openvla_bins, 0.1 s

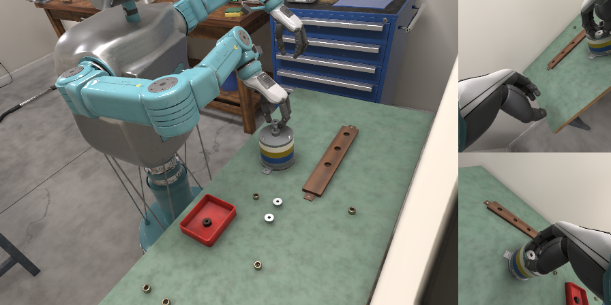R 123 -86 842, 14 75 65, 70 39 -60, 19, tips 12 29 124, 24 64 125, 7 63 125. L 192 -317 991, 14 75 65, -79 -32 53, 30, tips 15 -24 125, 23 -70 126, 6 -69 125. Base. Camera 606, -14 -75 -65

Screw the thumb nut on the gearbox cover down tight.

128 128 128 128 128 128 72 129 127 128 128 128 128 128 130 128 128 128 128 128 128 128 81 128 128 128 128 128 128 128 128 128 128 128 128
